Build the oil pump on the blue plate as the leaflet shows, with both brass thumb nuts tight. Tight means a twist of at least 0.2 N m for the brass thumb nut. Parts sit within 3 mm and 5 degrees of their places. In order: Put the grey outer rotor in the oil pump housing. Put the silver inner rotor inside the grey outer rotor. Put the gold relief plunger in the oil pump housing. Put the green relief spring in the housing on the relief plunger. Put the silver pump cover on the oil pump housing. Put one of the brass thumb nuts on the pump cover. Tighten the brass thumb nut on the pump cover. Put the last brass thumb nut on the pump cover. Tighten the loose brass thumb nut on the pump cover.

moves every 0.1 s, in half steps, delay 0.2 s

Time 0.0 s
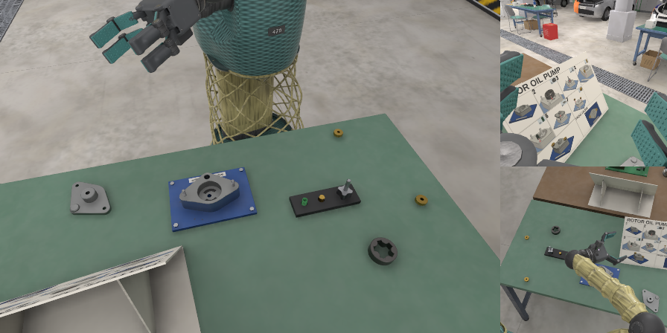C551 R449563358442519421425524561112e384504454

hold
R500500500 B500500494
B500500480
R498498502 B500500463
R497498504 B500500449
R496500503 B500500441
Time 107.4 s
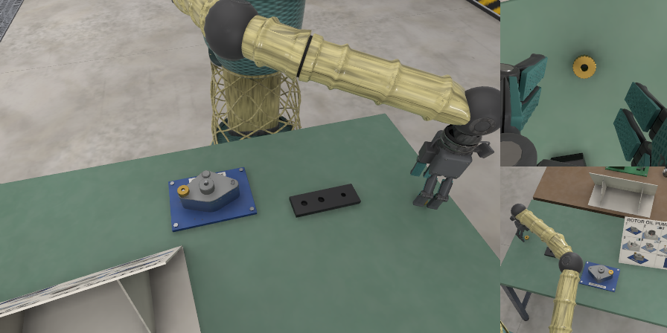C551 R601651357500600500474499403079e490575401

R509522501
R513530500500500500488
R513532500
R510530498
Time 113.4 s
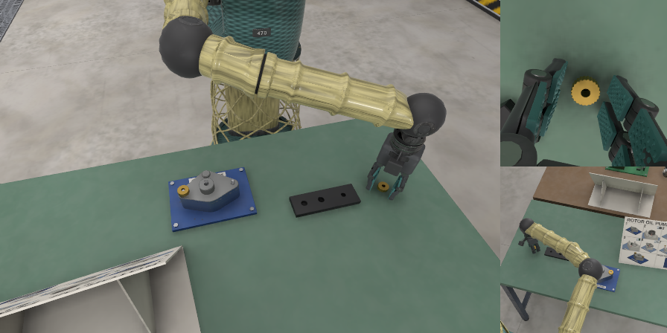C551 R583662367500600500584500445044e468580395

R500500500500500500471
hold
hold
hold
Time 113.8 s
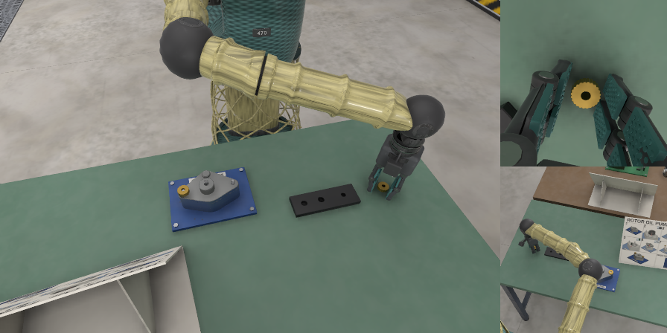C551 R583662367500600500584500445026e468581394

hold
R500500500500500500493
R500500500500500500504
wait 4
R500496500
R500490500
R500478500
R498470501
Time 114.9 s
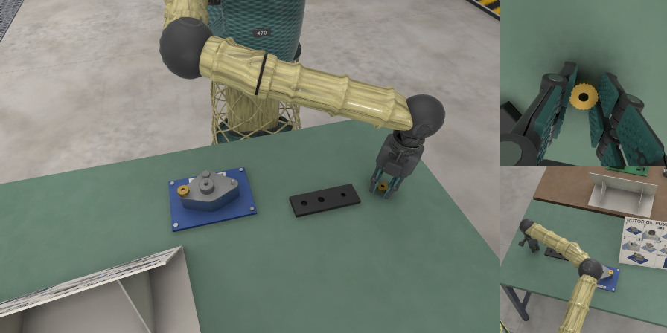C551 R583662367500600500584500445024e468581395

R487464500500494500500
R471462498500488500500
R447464496500480500500
R430470496501474502500
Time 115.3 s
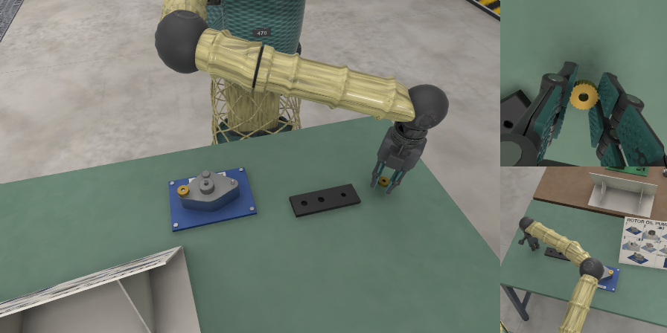C551 R581655367500600500585500448024e466578395

R418474492501468502500
R412478492501466502500e413494500
R405480492501464502500e407500502
R403480491501464502500
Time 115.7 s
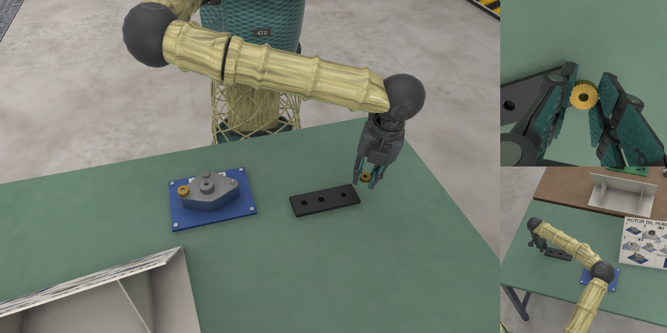C551 R566649365500600499594500467024e452573394

R403480491501464502500
R403482491501464502500
R403484491501464502500
R401484492501464502500
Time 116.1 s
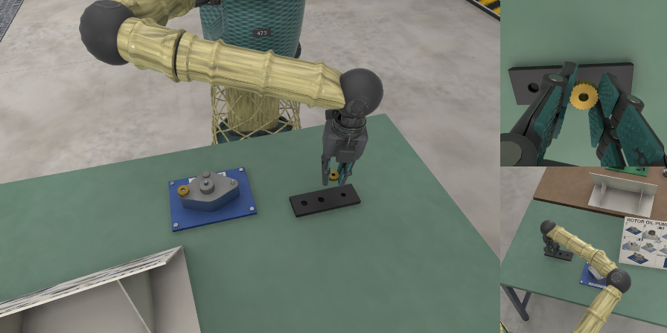C551 R545645363500600499600500493024e432573395

R403486491501464502500
R403486491501464502500
R405488490501464502500e418510526
R405490492501464502500
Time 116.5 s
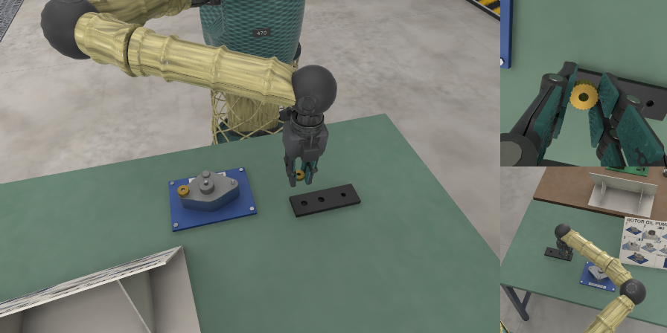C551 R524642361500600499598500520024e412572400

R408492493501466502500
R412494492501468502500
R421498493501470502500
R431504493500474500500
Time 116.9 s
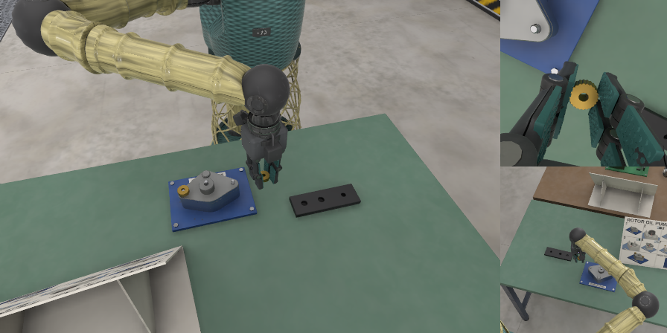C551 R503640359500600499589500546024e394573406

R454510496500482500500
R474514499501490502500
R491514499
R497510499
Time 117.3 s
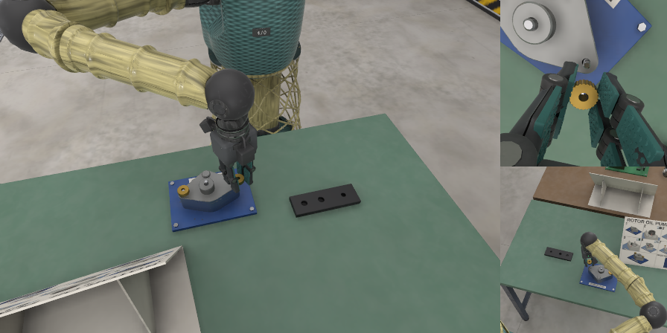C551 R490641358500600500580500560024e383575412

R500504500
hold
hold
hold
